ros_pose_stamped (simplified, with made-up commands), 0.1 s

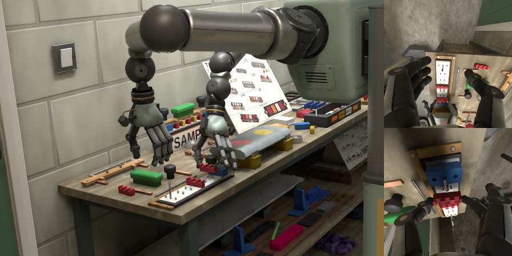R 396 148 62, -8 41 -91, -99 3 10, 52, tips 0 -36 145, 23 80 145, 0 33 146, -23 84 143. L 411 397 156, 1 -2 -100, 100 -2 1, 68, tips 0 43 145, 23 -41 146, 0 -43 147, -23 -42 147. Base. Camera -563 1442 585, 60 -76 -25, -79 -60 -6
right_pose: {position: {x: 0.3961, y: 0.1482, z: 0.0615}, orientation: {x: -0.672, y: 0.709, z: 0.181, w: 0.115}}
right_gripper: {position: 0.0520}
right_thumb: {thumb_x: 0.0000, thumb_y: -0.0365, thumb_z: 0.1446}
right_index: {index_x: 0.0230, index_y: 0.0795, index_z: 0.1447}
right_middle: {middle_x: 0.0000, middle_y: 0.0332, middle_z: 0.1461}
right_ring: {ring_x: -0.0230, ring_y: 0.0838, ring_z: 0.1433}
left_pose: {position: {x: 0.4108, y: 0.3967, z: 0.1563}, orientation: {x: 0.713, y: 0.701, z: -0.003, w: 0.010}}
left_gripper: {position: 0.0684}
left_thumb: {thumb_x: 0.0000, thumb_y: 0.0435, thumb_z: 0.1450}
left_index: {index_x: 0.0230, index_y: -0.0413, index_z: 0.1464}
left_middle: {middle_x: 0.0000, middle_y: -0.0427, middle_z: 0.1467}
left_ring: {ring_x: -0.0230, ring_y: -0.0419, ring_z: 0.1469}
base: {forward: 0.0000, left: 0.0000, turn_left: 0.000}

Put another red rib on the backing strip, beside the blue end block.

right_pose: {position: {x: 0.3964, y: 0.1481, z: 0.0571}, orientation: {x: -0.672, y: 0.709, z: 0.180, w: 0.115}}
right_gripper: {position: 0.0370}
right_thumb: {thumb_x: 0.0000, thumb_y: -0.0199, thumb_z: 0.1413}
right_index: {index_x: 0.0230, index_y: 0.0794, index_z: 0.1448}
right_middle: {middle_x: 0.0000, middle_y: 0.0090, middle_z: 0.1397}
right_ring: {ring_x: -0.0230, ring_y: 0.0879, ring_z: 0.1410}
left_pose: {position: {x: 0.4109, y: 0.3969, z: 0.1562}, orientation: {x: 0.713, y: 0.701, z: -0.003, w: 0.010}}
left_gripper: {position: 0.0685}
left_thumb: {thumb_x: 0.0000, thumb_y: 0.0443, thumb_z: 0.1450}
left_index: {index_x: 0.0230, index_y: -0.0409, index_z: 0.1463}
left_middle: {middle_x: 0.0000, middle_y: -0.0423, middle_z: 0.1467}
left_ring: {ring_x: -0.0230, ring_y: -0.0421, ring_z: 0.1470}
